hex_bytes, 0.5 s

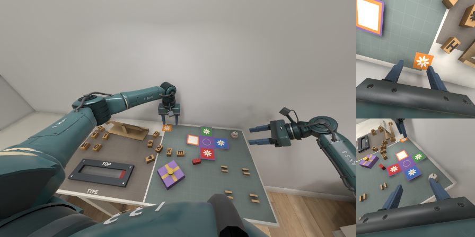R 337 411 357, -70 62 36, 45 0 89, 70. L -45 466 508, 1 100 3, -100 1 7, 61. Base. Camera 1334, 0 65 76, 100 0 0

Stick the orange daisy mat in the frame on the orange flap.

8008008008008008005D17E68E590680B83B7E072A800800800
